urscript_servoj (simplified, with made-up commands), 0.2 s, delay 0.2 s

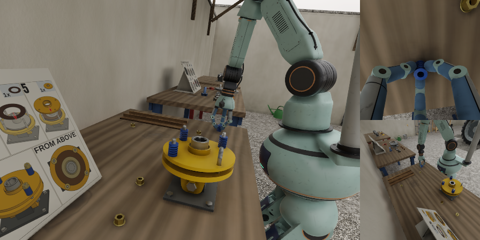R joints 41 25 136 41 17 -41, 245 -201 846, 6 9 -99, 78 -63 -1, 17, tips 0 -15 146, 15 8 146, -15 9 146. Torso joints 279. Base. Camera 230 812 1145, 20 -94 -28, -97 -24 11
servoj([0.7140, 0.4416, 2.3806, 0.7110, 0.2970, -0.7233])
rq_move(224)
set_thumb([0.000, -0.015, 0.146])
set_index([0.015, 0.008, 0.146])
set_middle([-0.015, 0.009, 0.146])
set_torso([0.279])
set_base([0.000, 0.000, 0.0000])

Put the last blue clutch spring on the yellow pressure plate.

servoj([0.7245, 0.3448, 2.3847, 0.5526, 0.3746, -0.5665])
rq_move(251)
set_thumb([0.000, -0.008, 0.143])
set_index([0.005, 0.003, 0.141])
set_middle([-0.005, 0.003, 0.141])
set_base([0.000, 0.000, -0.0001])
